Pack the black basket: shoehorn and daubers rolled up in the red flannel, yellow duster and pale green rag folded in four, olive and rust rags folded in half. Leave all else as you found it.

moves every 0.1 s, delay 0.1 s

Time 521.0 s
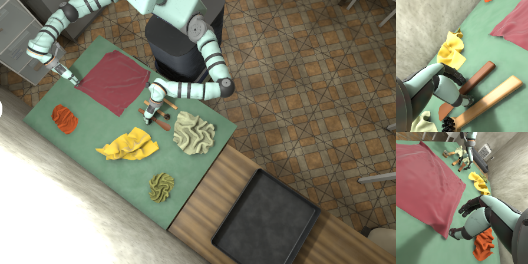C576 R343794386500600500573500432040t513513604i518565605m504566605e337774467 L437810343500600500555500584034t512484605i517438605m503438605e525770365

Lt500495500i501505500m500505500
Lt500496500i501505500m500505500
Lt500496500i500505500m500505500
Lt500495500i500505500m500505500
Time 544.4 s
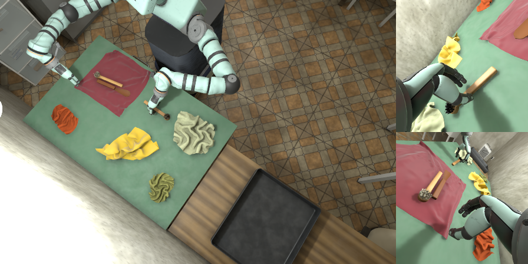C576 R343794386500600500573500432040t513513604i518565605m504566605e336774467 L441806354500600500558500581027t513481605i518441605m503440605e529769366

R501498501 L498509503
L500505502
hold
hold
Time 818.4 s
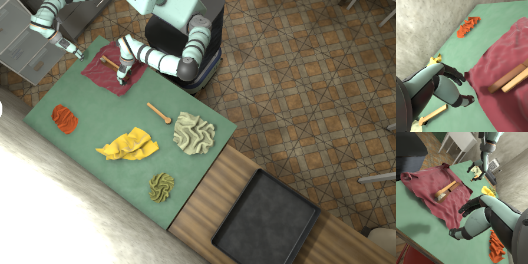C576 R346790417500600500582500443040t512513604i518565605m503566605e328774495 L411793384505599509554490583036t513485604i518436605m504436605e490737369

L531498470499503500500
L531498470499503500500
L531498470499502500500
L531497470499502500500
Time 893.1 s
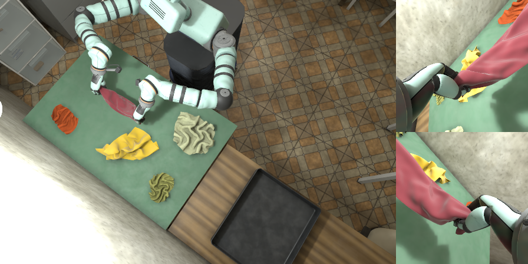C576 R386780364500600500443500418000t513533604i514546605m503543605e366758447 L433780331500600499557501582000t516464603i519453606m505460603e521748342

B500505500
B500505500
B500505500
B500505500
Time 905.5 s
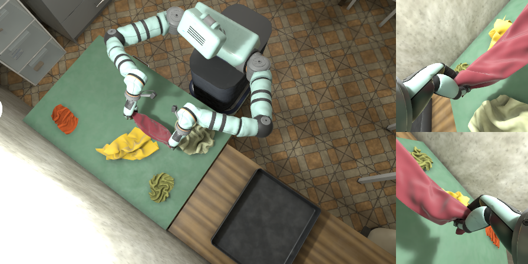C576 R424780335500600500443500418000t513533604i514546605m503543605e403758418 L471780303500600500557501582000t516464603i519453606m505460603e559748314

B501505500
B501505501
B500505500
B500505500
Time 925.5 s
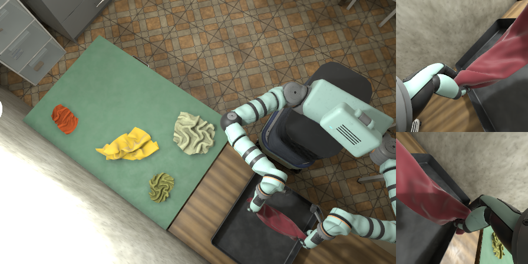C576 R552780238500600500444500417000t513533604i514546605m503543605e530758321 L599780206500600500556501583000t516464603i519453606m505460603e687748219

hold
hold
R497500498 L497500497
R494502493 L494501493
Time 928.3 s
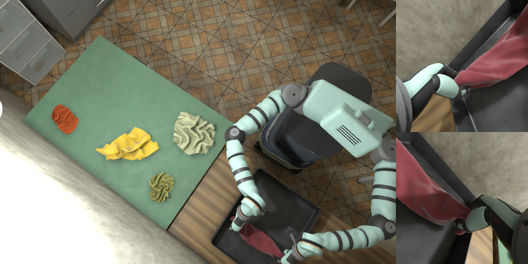C576 R536803218500600500442500418000t513533604i514546605m503543605e535773310 L582802186500600500557500582000t516464603i519453606m505460603e670764219

hold
R501497502 L501497502
hold
hold
hold
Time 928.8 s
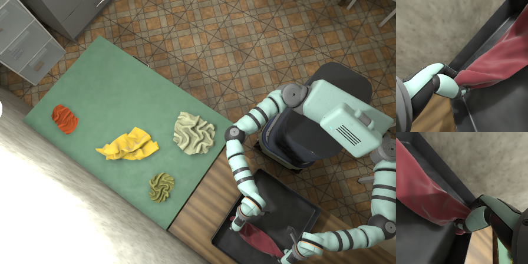C576 R536802218500600500442500418000t513533604i514546605m503543605e535773310 L582802186500600500557500582000t516464603i519453606m505460603e670764219

hold
R500501500 L501502500
R499505500 L500505499
R499507500 L500506499
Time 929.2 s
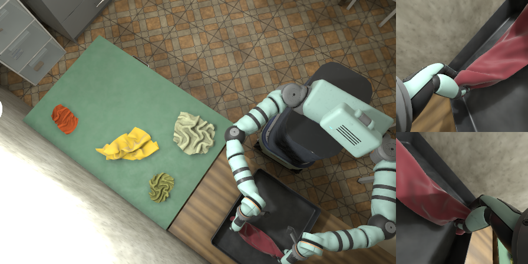C576 R536803218500600500442500418000t513533604i514546605m503543605e535773310 L582803185500600499557500582000t516464603i519453606m505460603e669765219

R499506499 L500506499
R499505498 L499506499
R499505498 L499505498
R498505497 L499504497
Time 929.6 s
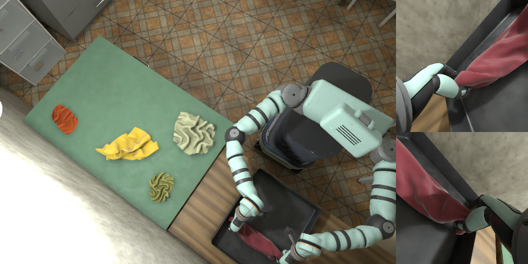C576 R535807217500600500442500418000t513533604i514546605m503543605e535775309 L581807184500600500557500582000t516464603i519453606m505460603e669767219

R497504496 L498504496
R497503496 L497503495
R497502496 L497503495
R497502496 L497502495
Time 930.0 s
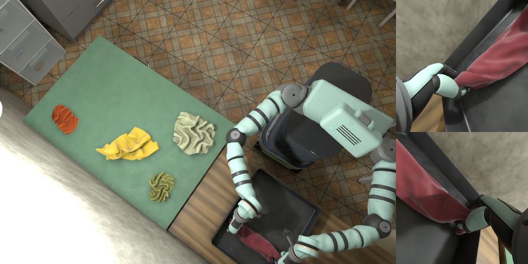C576 R533809215500600500442500418000t513533604i514546605m503543605e537776308 L580809182500600500557500582000t516464603i519453606m505460603e666769220

R496501495 L497501495
R496500495 L497501495
R497500495 L497501495
R497500495 L497500494
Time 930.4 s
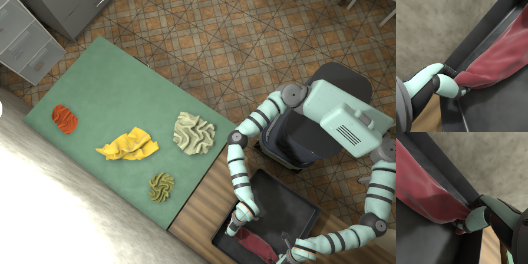C576 R531810212500600500442500418000t513533604i514546605m503543605e539776305 L578810179500600500557500582000t516464603i519453606m505460603e663770221

R496500495 L496500495
R496499494 L496499495
R496499494 L496499495
R496498495 L496499494
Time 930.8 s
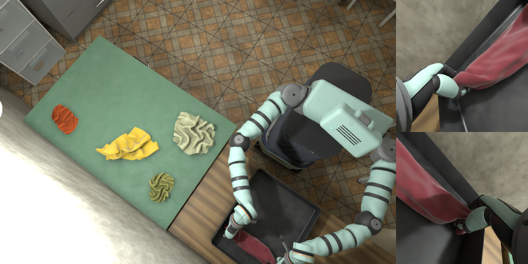C576 R529811209500600500442500418000t513533604i514546605m503543605e542776302 L576811176500600500557500582000t516464603i519453606m505460603e659770223

R497499495 L497498494
R496499495 L497498495
R497499495 L496499495
R497499496 L497499495
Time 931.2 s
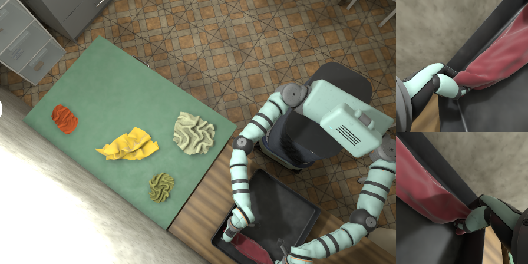C576 R527812206500600500442500418000t513533604i514546605m503543605e545776299 L574811173500600500557500582000t516464603i519453606m505460603e654770225

R497499496 L498499497
L499498499
hold
R501498502
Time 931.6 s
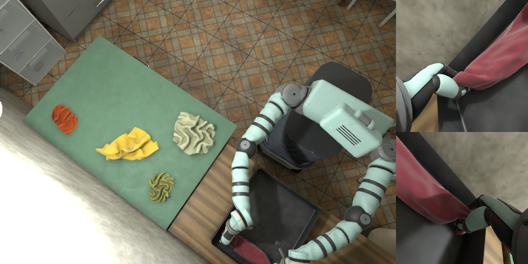C576 R526812204500600500442500418000t513533604i514546605m503543605e547775298 L572812171500600500557500582000t516464603i519453606m505460603e651770227

hold
hold
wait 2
L503499503
hold
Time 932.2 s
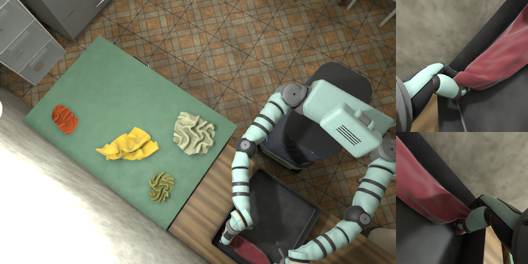C576 R525812204500600500442500418000t513533604i514546605m503543605e547775298 L572812171500600499557500582000t516464603i519453606m505460603e652771227

L503498503
hold
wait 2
Rt502518492i503487494m501496497 Lt499484492i498515493m499501498
R501498503t500502498i503499499m500508500 L503498502t498500499i499500498m499489502
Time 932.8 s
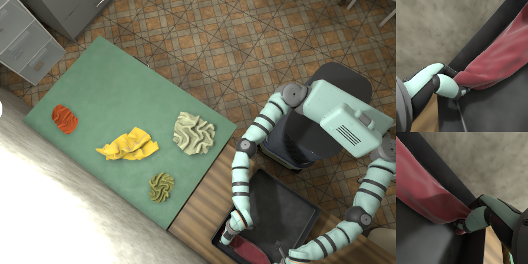C576 R525812204500600500442500418000t513533604i514546605m503543605e547775298 L573812171500600500557500582000t516464603i519453606m505460603e652771226

Rt499483501i502517501m500521501 Lt497520502i499484500m499480503
R501498504t498476501i501521501m500523501 L503498503t497527502i499480500m500477502
Rt499476501i501522500m500518500 L503498503t498526501i498479500
R501498504t500487500i501511500m500510500 L504498502t499514499m500488499
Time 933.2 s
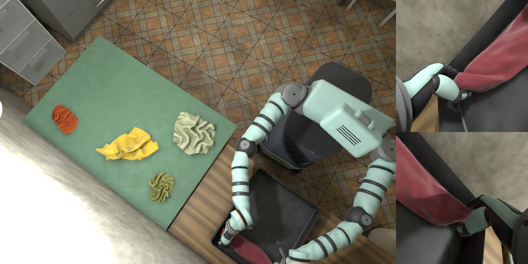C576 R525812204500600500442500418034t513517605i517563606m503564606e546775298 L573812171500600499557500582031t513482605i519438606m504440606e653771226

Rt500496500m500504500 Lt500505500i499495500
R501498503i500501500 L503498503t500501500i500499500
R501498503 L503498503m500498500
R501497503 L503497502
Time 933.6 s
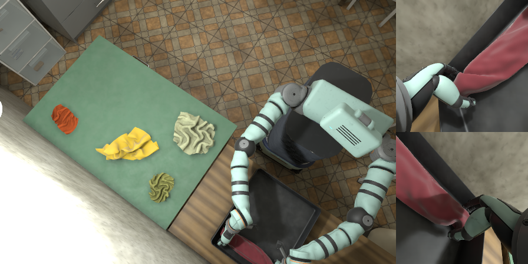C576 R525812205500600500442500418048t513509605i518570606m503570605e545775299 L574812171500600499557500582048t513491605i518430606m503431605e654771225

R501493503 L503494502
R502489503 L502489502
R502484503 L502483502
R501479502 L502479503
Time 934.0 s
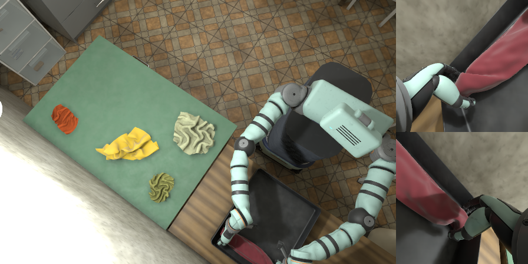C576 R525809205500600500442500418048t513509605i518570605m503570605e545774299 L574809171500600500557500582048t513491604i518431606m503430605e654769225

R501477503 L502477503
R502476504 L503477503
R503477506 L505478506
R504478509 L506478509501500500500e502489500
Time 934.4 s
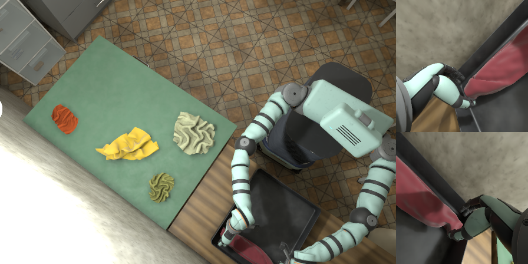C576 R525800206500600500442500418048t513509605i518570605m503570605e545769299 L574800172500600500557500582048t513491604i518431606m503430605e655765225

R506481514501500499500 L507480512
R507483517 L508483516501500499500
R507485518501500499500 L509485517
R508486518502500499500e492494509 L510486517501500499500
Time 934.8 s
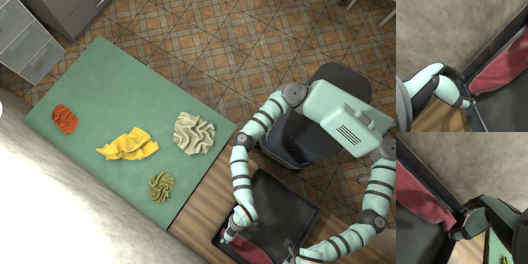C576 R528792211501600500442501418048t513509605i518570605m503570605e540767304 L577792177501600501557499582048t513491604i518431606m503430605e660760223

R509487518 L510486518502500499500
R508487519501500499500 L509486518
R508486519502500499500 L509486518502500499500
R508486518 L509487517
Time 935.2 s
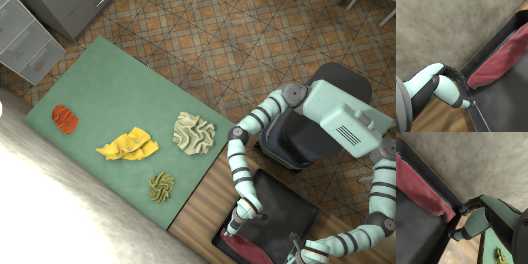C576 R531787219501600502443503418048t513509605i518570605m503570605e536764309 L581787184502600502557497582048t513491604i518431606m503430605e666757221

R508487516501500499500 L509488516
R507489514501500498500 L508489514501501499500
R504493509 L505493509
L502496503501500500500
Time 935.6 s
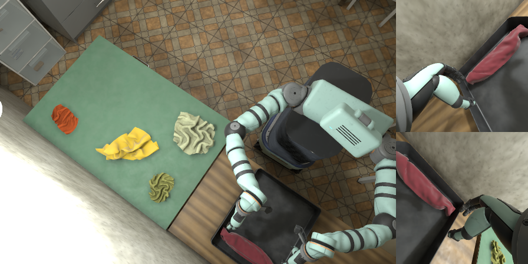C576 R534782226503600504443505418048t513509605i518570605m503570605e534762313 L584782191503600503558496582048t513491604i518431606m503430605e669755221

hold
hold
hold
hold
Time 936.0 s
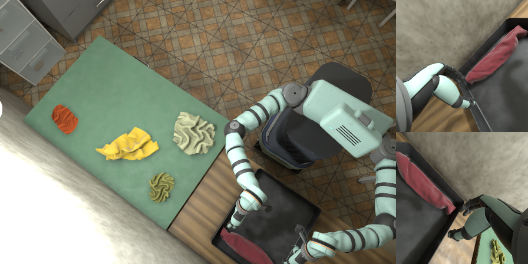C576 R534782226503600504443505418048t513509605i518570605m503570605e534762313 L584782191503600504557495582048t513491604i518431606m504430605e669755221

hold
L500499500
hold
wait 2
B500499500
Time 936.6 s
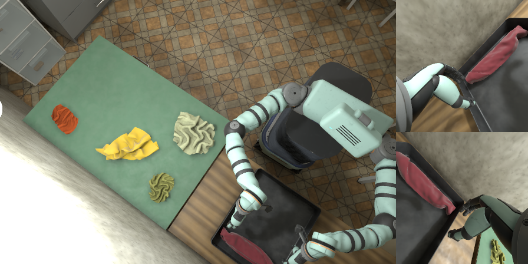C576 R534782226503600504443505418048t513509605i518570605m503570605e534762313 L584782191503600504557495582048t513491604i518431606m503430605e668755221

B500495500
B499488500
B498482500
B498476499
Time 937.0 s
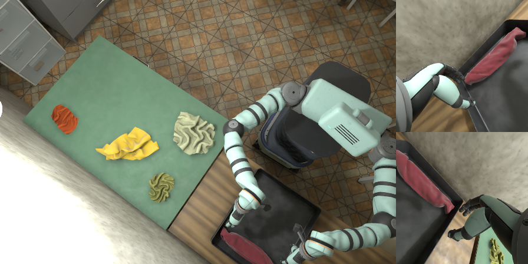C576 R530782228503600504443505418048t513509605i518570605m503570605e530762316 L581782193503600504557495582048t513491604i518431606m503430605e665755224

B497470499
B497465500
B497460500
B496454499
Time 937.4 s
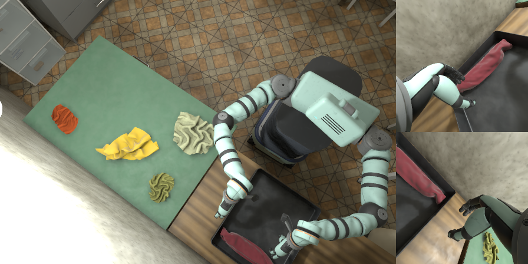C576 R518782238503600504443505418048t513509605i518570605m503570605e518762326 L569782203503600504558495582048t513491604i518431606m503430605e653755233

B495449499
L499497503 B495445499
B495442499
B495439499
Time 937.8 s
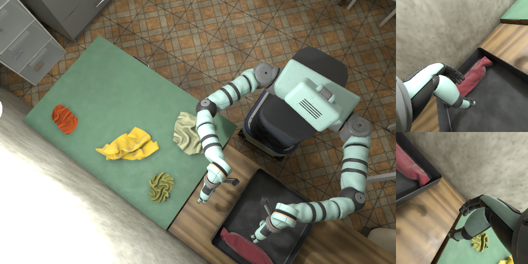C576 R499782254503600504442505418048t513509605i518570605m503570605e499762341 L549782219503600504558495581048t513491604i518431606m504430605e634755248

B495435499
B494432499
B494431498
B494429498
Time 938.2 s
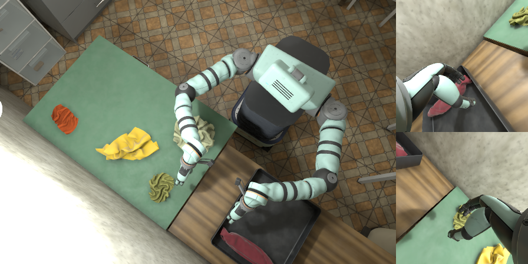C576 R475782273503600504442505419048t513509605i518570605m503570605e476762360 L525782238503600504558495581048t513491604i518431606m503430605e610755267

B494428499
B493428499
B493428499
B494429499
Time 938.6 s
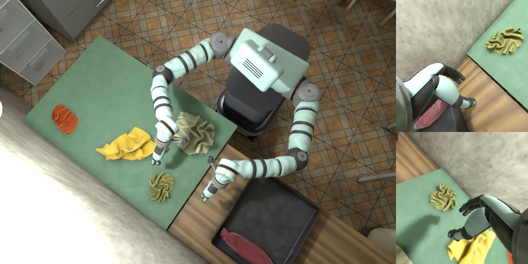C576 R450782294503600504442505419048t513509605i518570605m503570605e451762381 L500782258503600504558495581048t513491604i518431606m504430605e585755288

B494430499
B494432499
B494434499
B495437498
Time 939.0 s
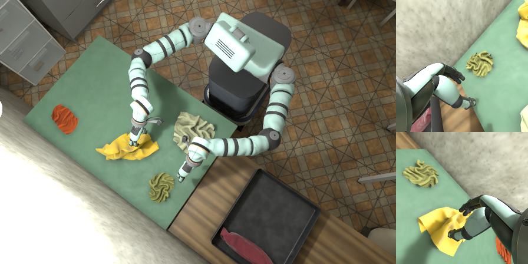C576 R426782314504600504441505419048t513509605i518570605m503570605e427762401 L476782278503600504559495581048t513491604i518431606m503430605e561755307

B495440499
B495444499
B495448499
B496452499
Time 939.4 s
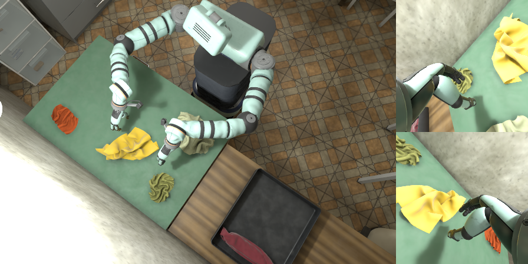C576 R406782331504600504441505419048t513509605i518570605m503570605e408762418 L456782295503600504559495581048t513491604i518431606m503430605e541755323

B497457499
B497462500
B497467500
B498473499
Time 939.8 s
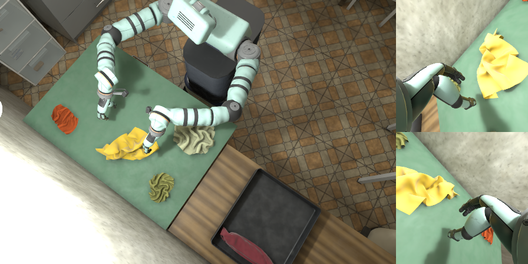C576 R392783342504600504441505419048t513509605i518570605m503570605e394762429 L442782306503600504559495581048t513491604i518431606m503430605e527755334

B498480499
B498486500
R503498500 B499491500
hold
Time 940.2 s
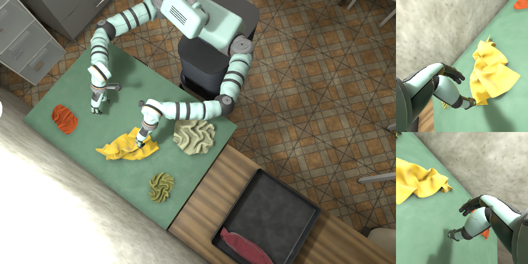C576 R387782347504600504441505419048t513509605i518570605m503570605e389762434 L437782310503600504559495580048t513491604i518431606m503430605e522755339

hold
hold
hold
hold
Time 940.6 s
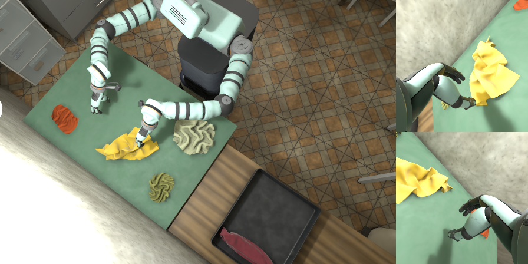C576 R387782347503600504441505420048t513509605i518570605m503570605e389762434 L437782310503600504559495580048t513491604i518431606m504430605e522755339

R508501496499497500500i500499500m500499500 L502501501499502500500t500499500i500501500m500501500
R517504489499494501500t500504500i500495500m500495500 L503504499499505501500t500495500i500504500m500505500
R522505485499493501500 L504505498499506501500
R524505484499492501500t500504500i500495500m500495500 L505506498499506501500t500495500i500505500m500505500
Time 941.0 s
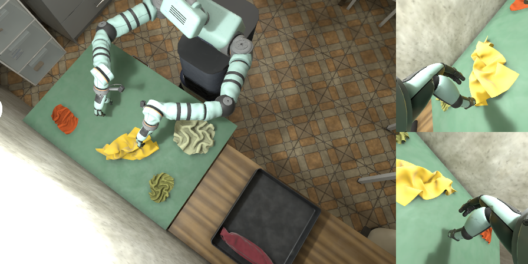C576 R393784342502600503447504415042t513512605i518566605m503566605e391764430 L437784310503600503564496577041t513488604i518433606m504434605e524756338

R524506484499492501500m500499500 L504506499499507501500t500492499i500505499m500502500
R524506485498492501500t501514498i499491499m500495499 L504506499499507501500t500499500i500502500m500501500
R524506484498492501500t500502500i500498500m500499500 L504506500499507501500t500492499i500506499m500503500
R523506484498491501500i500501500 L503507499499507501500t500502500i500499500m500501500
